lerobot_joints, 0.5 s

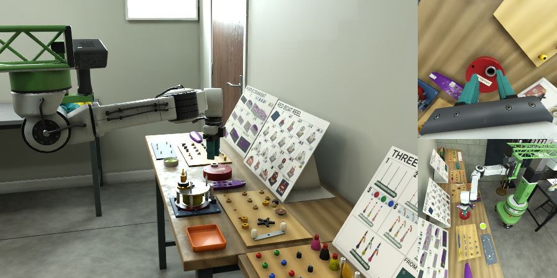R joints 0 94 -99 71 97 -84 113, 905 309 82, -1 -1 -100, 69 73 -1, 40. Torso joints 319. Base. Camera 373 -1069 564, 34 90 -27, 94 -35 -1
{"j1.pos": 0.0, "j2.pos": 94.2, "j3.pos": -98.9, "j4.pos": 70.8, "j5.pos": 97.5, "j6.pos": -83.5, "j7.pos": 113.3, "grip.pos": 42, "t1.pos": 319.5, "forward.pos": 0.0, "left.pos": 0.0, "turn_left.pos": 0.0}

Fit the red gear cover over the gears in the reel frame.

{"j1.pos": -1.2, "j2.pos": 93.0, "j3.pos": -99.2, "j4.pos": 68.4, "j5.pos": 96.4, "j6.pos": -82.5, "j7.pos": 113.3, "grip.pos": 42, "t1.pos": 319.5, "forward.pos": 0.0, "left.pos": 0.0, "turn_left.pos": 0.0}
